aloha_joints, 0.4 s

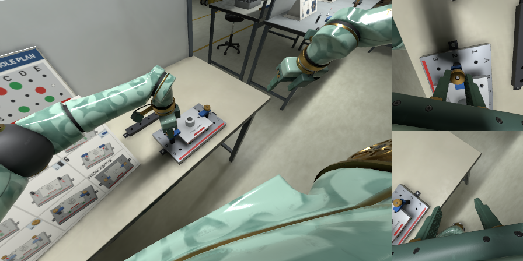R joints 18 121 -29 127 -109 53 44, 374 -479 1072, 37 -14 -92, -39 -92 -1, 64. L joints 83 -6 -90 70 -136 105 126, 459 -87 946, 2 1 -100, 99 -11 2, 28. Torso joints 364. Base. Camera 123 -32 1392, 53 -26 -80, -44 -90 0
[1.452, -0.098, -1.573, 1.217, -2.382, 1.840, 2.198, 0.25, 0.317, 2.113, -0.514, 2.224, -1.895, 0.930, 0.768, 0.58, 0.364, 0.000, 0.000, 0.000]

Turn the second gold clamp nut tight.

[1.518, -0.097, -1.668, 1.223, -2.241, 1.744, 1.349, 0.00, 0.317, 2.113, -0.515, 2.225, -1.896, 0.929, 0.770, 0.58, 0.364, 0.000, 0.000, 0.000]
